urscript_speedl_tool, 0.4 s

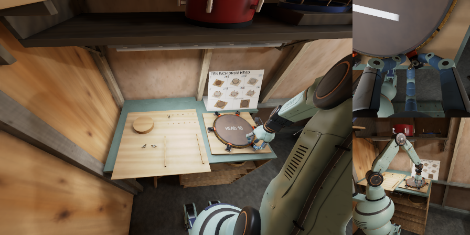R 466 640 336, -1 100 0, 90 0 -44, 27, tips 0 -20 146, 19 13 147, -19 10 147. Base. Head -5 50. Camera 707, 0 77 64, 100 0 0

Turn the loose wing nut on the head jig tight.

speedl(in_tool([-0.053, -0.123, -0.089, -0.01, 0.00, -0.63]), a=5)
rq_move(199)
set_thumb([0.000, -0.004, -0.002])
set_index([0.003, -0.029, 0.002])
set_middle([-0.018, 0.037, 0.018])
set_base([0.000, 0.000, 0.000])
set_head([0.00, 0.00])
